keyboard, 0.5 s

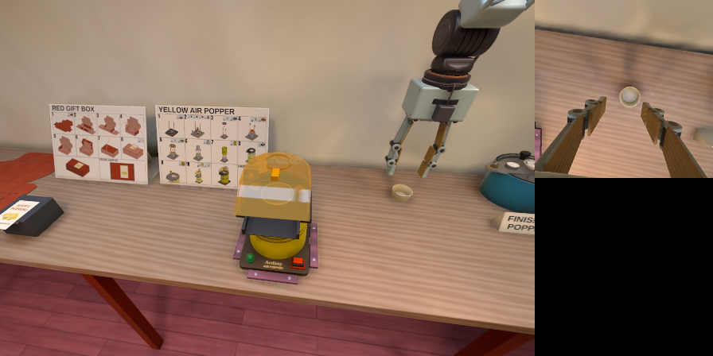R 397 426 570, -2 100 -2, 99 2 -14, 76. Base. Camera 545, -2 62 78, 100 3 0

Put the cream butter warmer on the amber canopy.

> d11 f38 w3
